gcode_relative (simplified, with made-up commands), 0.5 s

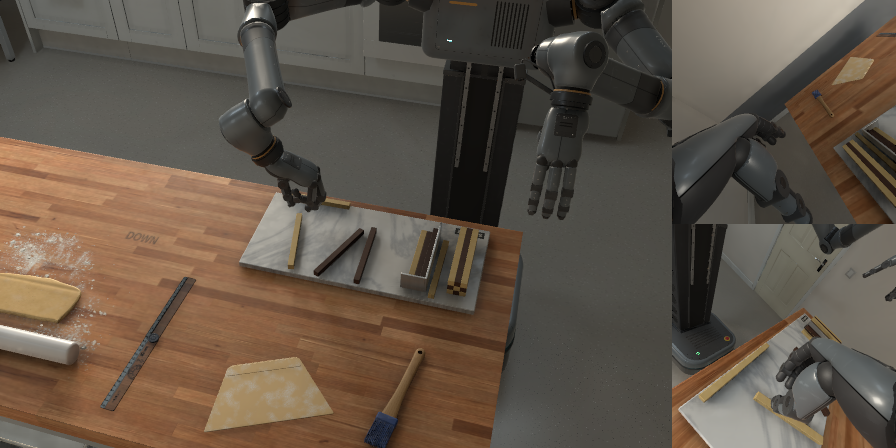R 557 -300 995, 1 -5 -100, -19 98 -5, 19, tips 16 29 124, 25 65 125, 6 64 125, -13 41 67. L 605 155 1171, 0 0 -100, -100 0 0, 96, tips 17 13 122, 29 -106 123, 6 -107 125, -18 -107 121. Base. Camera 1592 79 1979, -69 -20 -69, -27 96 -2

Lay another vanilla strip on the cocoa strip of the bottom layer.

T1 G91 G1 X1.5 Y-7.0 Z0.4 A0.0 B0.0 C0.0 S19.4
